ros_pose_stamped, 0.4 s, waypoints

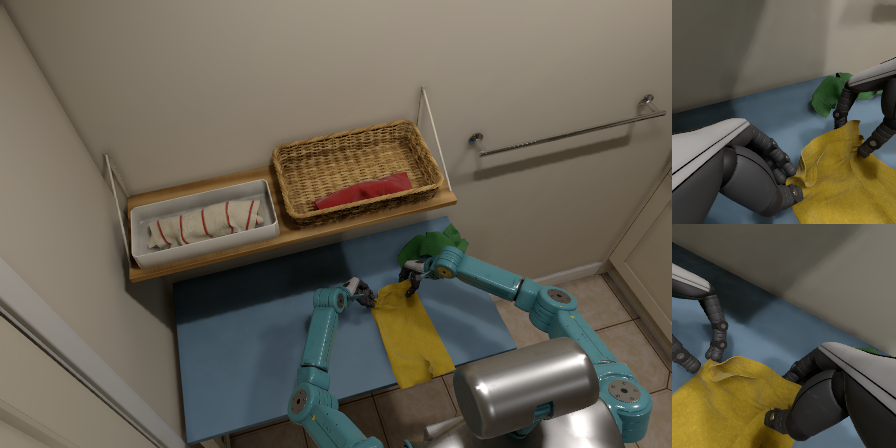R 629 -27 35, -24 33 -91, 97 8 -22, 14, tips 15 32 125, 21 61 125, 4 61 125. L 626 87 34, -24 -57 -79, -97 14 19, 12, tips 15 -33 124, 21 -59 125, 4 -61 125. Base. Camera -85 346 1386, 60 -14 -79, -27 -96 -3
right_pose: {position: {x: 0.6286, y: -0.0269, z: 0.0354}, orientation: {x: -0.679, y: -0.704, z: -0.039, w: 0.205}}
right_gripper: {position: 0.0144}
right_thumb: {thumb_x: 0.0149, thumb_y: 0.0320, thumb_z: 0.1245}
right_index: {index_x: 0.0212, index_y: 0.0613, index_z: 0.1252}
right_middle: {middle_x: 0.0041, middle_y: 0.0615, middle_z: 0.1252}
left_pose: {position: {x: 0.6256, y: 0.0873, z: 0.0344}, orientation: {x: 0.642, y: -0.693, z: 0.137, w: 0.297}}
left_gripper: {position: 0.0122}
left_thumb: {thumb_x: 0.0148, thumb_y: -0.0328, thumb_z: 0.1242}
left_index: {index_x: 0.0209, index_y: -0.0594, index_z: 0.1249}
left_middle: {middle_x: 0.0040, middle_y: -0.0606, middle_z: 0.1253}
base: {forward: 0.0000, left: 0.0000, turn_left: 0.000}

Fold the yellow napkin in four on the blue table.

right_pose: {position: {x: 0.6314, y: -0.0262, z: 0.0366}, orientation: {x: -0.678, y: -0.704, z: -0.039, w: 0.205}}
right_gripper: {position: 0.0236}
right_thumb: {thumb_x: 0.0149, thumb_y: 0.0278, thumb_z: 0.1244}
right_index: {index_x: 0.0212, index_y: 0.0664, index_z: 0.1250}
right_middle: {middle_x: 0.0042, middle_y: 0.0664, middle_z: 0.1250}
left_pose: {position: {x: 0.6271, y: 0.0948, z: 0.0399}, orientation: {x: 0.642, y: -0.693, z: 0.137, w: 0.296}}
left_gripper: {position: 0.0172}
left_thumb: {thumb_x: 0.0151, thumb_y: -0.0311, thumb_z: 0.1239}
left_index: {index_x: 0.0210, index_y: -0.0634, index_z: 0.1249}
left_middle: {middle_x: 0.0040, middle_y: -0.0623, middle_z: 0.1249}
base: {forward: -0.0001, left: 0.0000, turn_left: 0.000}
